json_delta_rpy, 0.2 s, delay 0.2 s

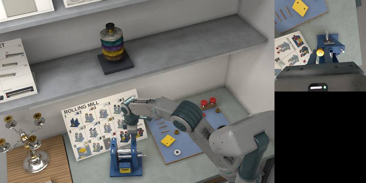R 529 320 182, 1 0 -100, -95 30 -1, 25. Base. Camera -442 553 1417, 71 -20 -68, -33 -94 -6

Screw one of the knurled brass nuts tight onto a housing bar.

{"arm": {"position": {"x": 0.0, "y": -0.1, "z": 0.9}, "rotation": {"roll": 0.1, "pitch": 0.0, "yaw": -0.3}, "grip": 0.31}}
